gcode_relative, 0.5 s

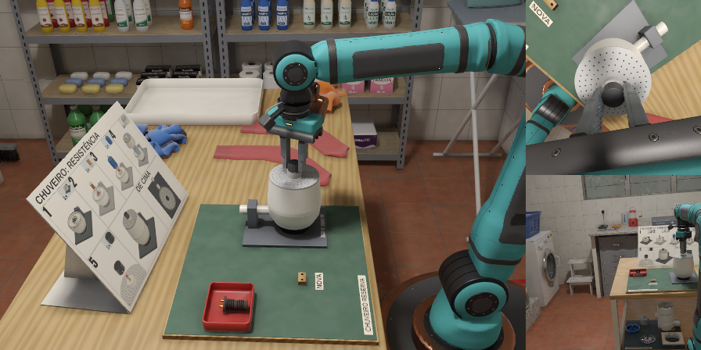R 509 -3 187, 0 0 -100, 86 -51 0, 27. Camera 564 1036 805, 1 -85 -53, -100 1 -3

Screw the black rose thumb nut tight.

G91 G1 X0.1 Y-0.1 Z-1.1 A0.0 B0.1 C-4.3 S0.0
